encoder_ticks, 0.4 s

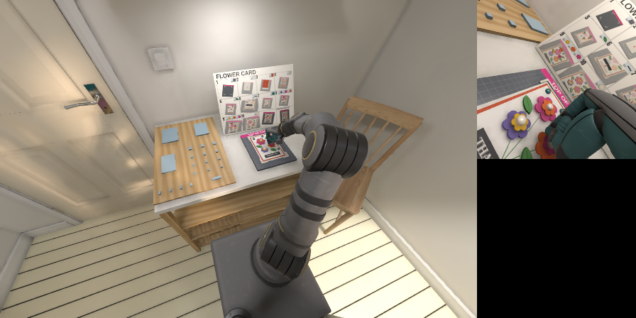R joints 50 22 19 103 41 36 -79, 502 -182 36, 5 1 -100, 96 27 5, 0, tips 18 37 68, 14 40 105, 5 36 62. Torso joints 430. Base. Head -18 50. Camera 13 134 578, 61 -20 -77, -31 -95 0
2619,2302,2266,3216,2510,2453,1144,0,18,37,68,14,40,105,5,36,62,430,0,0,2048,1844,2617

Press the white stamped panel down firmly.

2621,2307,2264,3210,2509,2457,1142,0,18,38,68,14,41,105,5,36,62,430,0,0,2048,1845,2617
